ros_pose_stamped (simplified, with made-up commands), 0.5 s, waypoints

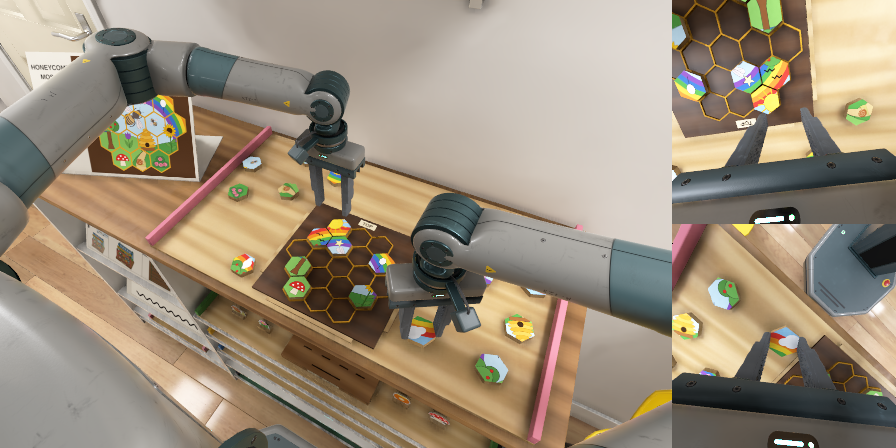R 429 -199 61, 0 0 -100, -53 85 0, 45. L 614 75 62, 0 1 -100, 0 100 1, 56. Base. Camera 120 -238 674, 55 35 -76, 49 -87 -4
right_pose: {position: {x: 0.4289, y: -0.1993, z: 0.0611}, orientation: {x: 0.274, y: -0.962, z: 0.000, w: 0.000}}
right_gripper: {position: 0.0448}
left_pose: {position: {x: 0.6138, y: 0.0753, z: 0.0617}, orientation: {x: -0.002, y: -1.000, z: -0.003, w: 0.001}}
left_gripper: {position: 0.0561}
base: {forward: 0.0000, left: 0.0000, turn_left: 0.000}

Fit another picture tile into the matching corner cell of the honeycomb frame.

right_pose: {position: {x: 0.4966, y: -0.1348, z: 0.0624}, orientation: {x: 0.742, y: -0.670, z: -0.001, w: -0.001}}
right_gripper: {position: 0.0348}
left_pose: {position: {x: 0.6795, y: 0.1444, z: 0.0628}, orientation: {x: 0.004, y: -1.000, z: -0.002, w: -0.001}}
base: {forward: 0.0001, left: 0.0000, turn_left: 0.000}
